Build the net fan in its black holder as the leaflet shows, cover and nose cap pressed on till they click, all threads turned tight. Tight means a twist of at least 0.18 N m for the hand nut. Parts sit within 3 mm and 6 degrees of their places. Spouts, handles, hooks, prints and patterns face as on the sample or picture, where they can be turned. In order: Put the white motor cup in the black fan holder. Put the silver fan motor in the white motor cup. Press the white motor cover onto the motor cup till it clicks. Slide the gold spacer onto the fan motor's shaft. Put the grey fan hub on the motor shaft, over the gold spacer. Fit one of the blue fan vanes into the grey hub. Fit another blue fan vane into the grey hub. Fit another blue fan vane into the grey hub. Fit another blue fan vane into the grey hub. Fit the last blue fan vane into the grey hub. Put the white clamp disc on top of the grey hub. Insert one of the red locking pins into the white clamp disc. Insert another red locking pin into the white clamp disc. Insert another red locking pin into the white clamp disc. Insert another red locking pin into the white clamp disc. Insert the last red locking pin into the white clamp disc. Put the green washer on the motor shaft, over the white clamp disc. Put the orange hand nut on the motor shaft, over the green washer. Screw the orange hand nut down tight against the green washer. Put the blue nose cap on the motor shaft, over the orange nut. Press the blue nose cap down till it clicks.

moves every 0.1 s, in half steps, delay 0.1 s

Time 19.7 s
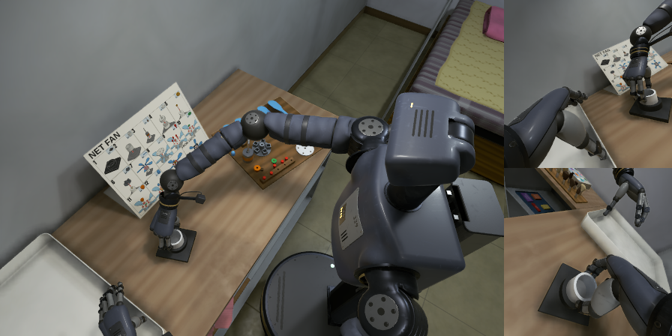C555 R444753359502600499470500405049t515514624i524579625m506577625r490543556l478542551e511677420 L426732302490582556560550438096t515512623i521394624m504394625r487393622l472396602e519700237

R500516500
R502514499
hold
hold
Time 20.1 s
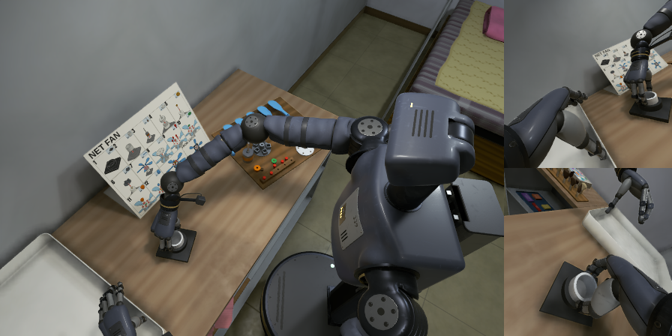C555 R444756359503600499470500405049t515514624i524579625m506577625r490543556l478542551e511679419 L426732302490582556560550438096t515512623i521394624m504394625r487393622l472396602e519700237

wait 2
Rt501511499i499494499m500495499
R500500500t499500500i500499500m500499500
Rt500499500i500502500m500502500
Rt500498500i500503500m500503500
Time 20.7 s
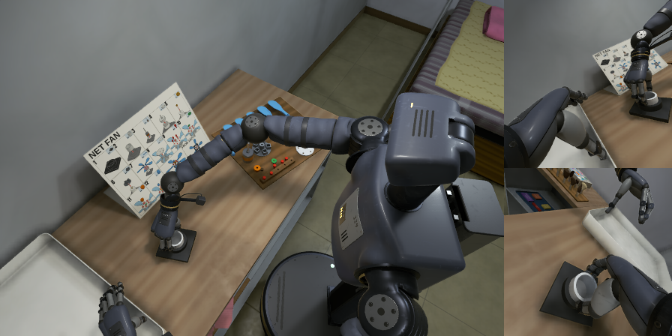C555 R444756359503600499470500405049t515514624i524579625m506577625r490543556l478542551e511679419 L426732302490582556560550438096t515512623i521394624m504394625r488393622l472396602e519700237

Rt500497500i500504500m500504500
Rt500493500i500507500m500509500r500499502l500499501
Rt500491500i500509500m500511500r501497503l501498505
Rr500498506l501499504
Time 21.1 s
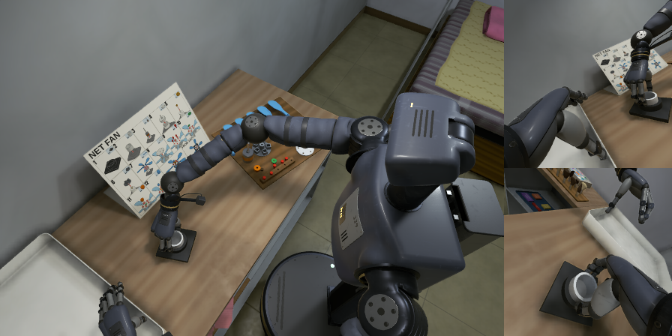C555 R444756359503600499470500405060t515509624i524584625m506583625r490543556l478541551e511679419 L426732302490582556560550438096t515512623i521394624m504394625r487393622l472396602e519700237

Rr500499504l501498504
Rt500499500l501499504
Rr500500502l500499504
Rr500500502l500500503
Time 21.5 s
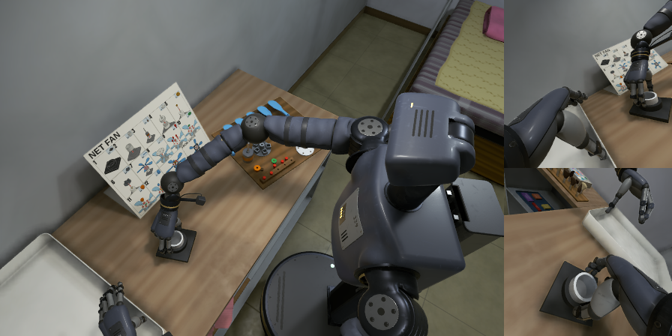C555 R444756359503600499470500405074t515502624i524591625m506591625r490540561l479539557e511679419 L426732302490582556560550438096t515512623i521394624m504394625r488393622l472396602e519700237

Rr500500502
Rr500500502
Rr500500502
Rr500500502
hold
R500488500t500505500i500495500m500495500
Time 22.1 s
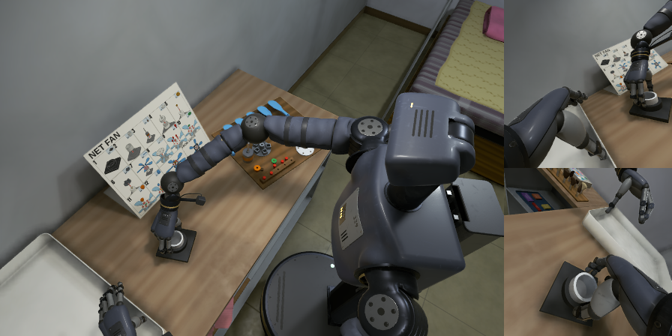C555 R444756359503600499470500405074t515502624i524591625m506591625r490540566l478539560e511679419 L426732302490582556560550438096t515512623i521394624m504394625r487393622l472396602e519700237

R500468500
R506450511500504500500e499458528
R517446527499506498500t500505500i499497500m500497500
R531448549498512496500t500501500i500499500m501500500
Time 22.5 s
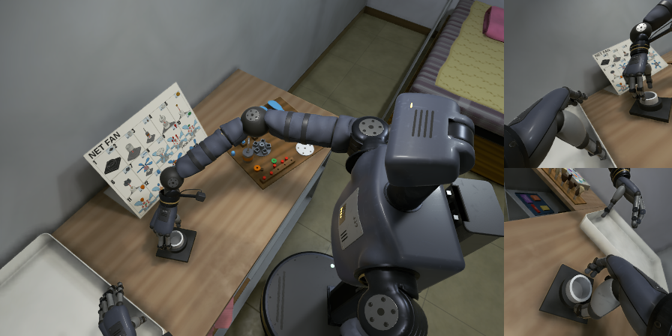C555 R445749360503600499468500405064t515507624i524586625m506586625r490540566l478539560e511674422 L426732302490582556560550438096t515512623i521394624m504394625r488393622l472396602e519700237

R544456569499520494500
R551462582498528492500i500501500m500501500e550448593
R553468587496530493500e557450590
R554472589495530491500e564458586
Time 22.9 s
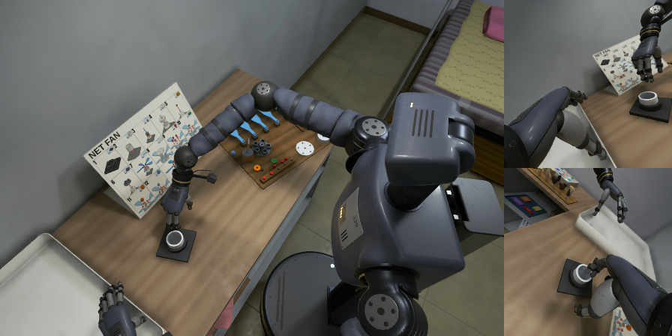C555 R454740375506600497454500411063t515508624i524585625m506586625r490540566l478539560e518664439 L426732302490582556560550437096t515512623i521394624m504394625r487393622l472396602e519700237

R557476590495530491500e571462578
R557478590495530491500
R555478591494532494500
R555478591494532494500
